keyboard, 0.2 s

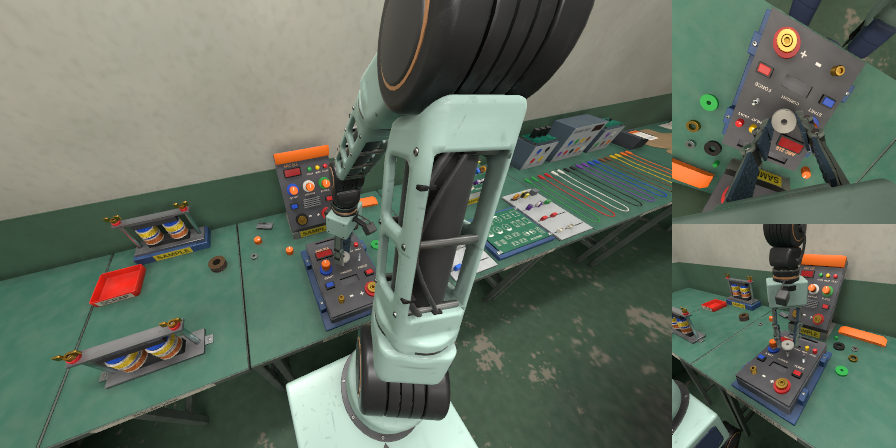R 22 559 416, 0 100 -1, -47 -1 -88, 40. Base. Camera 681, 0 72 69, 100 0 0

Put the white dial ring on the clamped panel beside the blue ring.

> d1 f6 x15
